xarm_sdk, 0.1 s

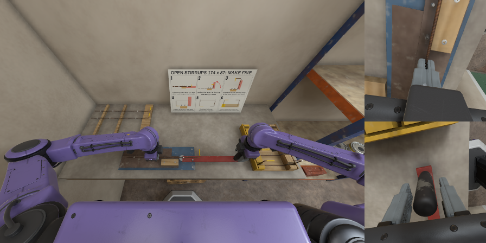R 337 -293 79, 0 0 -100, -100 0 0, 46. L 337 137 52, 0 0 -100, -100 0 0, 3. Base. Head 0 55. Camera 122 0 681, 57 0 -82, 0 -100 0
right.set_servo_cartesian([337.3, -293.2, 79.5, -179.9, 0.0, -90.2])
right.set_gripper_position(416)
left.set_servo_cartesian([337.0, 137.1, 52.4, -180.0, 0.0, -90.1])
left.set_gripper_position(24)
base.move(0.0, 0.0, 0.0)
head.move(-0.1, 55.0)

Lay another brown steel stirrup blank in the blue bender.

right.set_servo_cartesian([337.3, -293.4, 79.5, -179.8, 0.0, -90.1])
left.set_servo_cartesian([337.1, 137.1, 49.3, -180.0, 0.0, -90.2])
left.set_gripper_position(0)
base.move(-0.1, 0.0, 0.0)
head.move(-0.1, 54.9)
